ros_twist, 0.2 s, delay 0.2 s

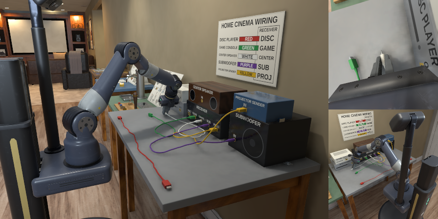R 562 291 21, -4 49 -87, 100 9 0, 11. Base. Camera 31 -1000 420, 36 89 -26, 93 -38 -1

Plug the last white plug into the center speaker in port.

twist: {linear: {x: -0.039, y: -0.061, z: 0.110}, angular: {x: 0.00, y: 0.00, z: -0.51}}
gripper: {position: 0.000}
cmd_vel: {linear: {x: 0.000, y: 0.000}, angular: {z: 0.00}}
